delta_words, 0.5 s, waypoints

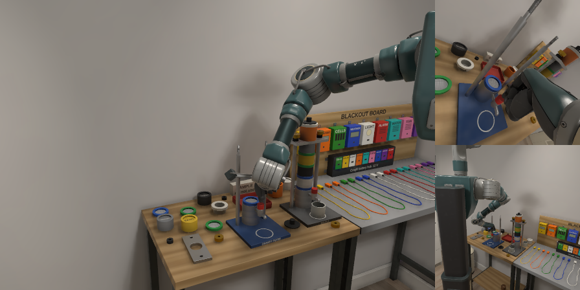R 138 472 964, 5 95 31, 13 -32 94, 0, tips 21 44 80, 18 45 124, 6 44 74, -10 40 66, -22 39 60. Base. Camera 595, 0 29 96, 100 1 0

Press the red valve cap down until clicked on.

R down 25 near 4 tipaway 0t500500500i500504502m500500500r500500500l500500501 B500500500
